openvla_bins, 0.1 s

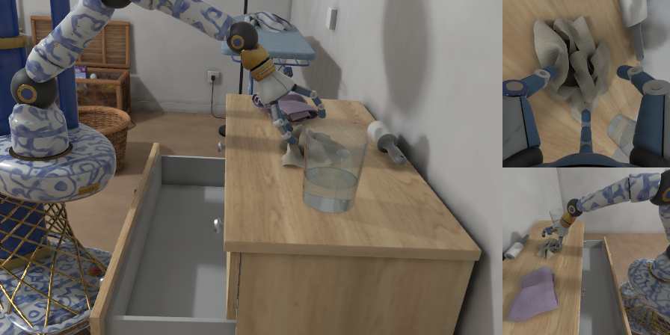R 119 -100 1229, 56 79 26, 41 1 -91, 101, tips 0 -57 147, 51 29 146, -52 29 147. Camera 781, 7 -91 -41

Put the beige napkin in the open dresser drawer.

129 130 129 128 128 128 168 128 127 128 126 127 128 129 127 128
